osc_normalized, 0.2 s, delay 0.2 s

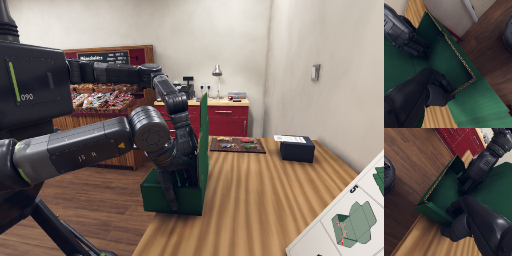R 557 -111 886, 21 -14 -97, 1 99 -14, 25, tips 15 24 124, 22 65 126, 4 65 126, -12 82 121, -27 74 109. L 550 101 884, 24 39 -89, -20 91 35, 27, tips 24 -41 123, 20 -53 121, 1 -113 122, -12 -94 122, -28 -71 109. Base. Camera 691 -536 1189, -20 95 -25, 98 20 -2

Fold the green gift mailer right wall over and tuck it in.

[0.000, 0.000, 0.000, 0.000, 0.000, 0.000, 0.28, 0.000, 0.000, 0.000, -0.002, 0.006, 0.003, 0.000, -0.007, 0.001, 0.000, 0.000, 0.000, 0.000, 0.000, 0.000, 0.001, -0.003, 0.000, 0.000, 0.000, 0.000, 0.76, 0.000, 0.000, 0.000, 0.000, 0.000, 0.000, 0.000, 0.000, 0.000, 0.000, 0.000, 0.000, 0.000, 0.000, 0.000, 0.000, 0.000, 0.000]
